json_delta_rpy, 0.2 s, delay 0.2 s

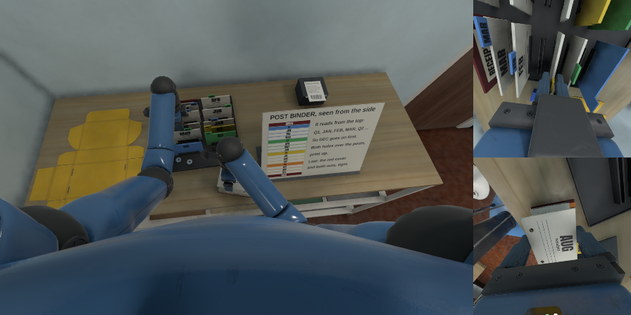R 353 20 91, -1 0 -100, 99 -16 -1, 89. L 577 235 89, 0 0 -100, -99 -15 0, 15. Base. Head 0 66. Camera 91 0 855, 41 0 -91, 0 -100 0

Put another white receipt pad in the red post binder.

{"right": {"position": {"x": 0.0, "y": 0.1, "z": -1.2}, "grip": 0.84}, "left": {"grip": 0.00}}
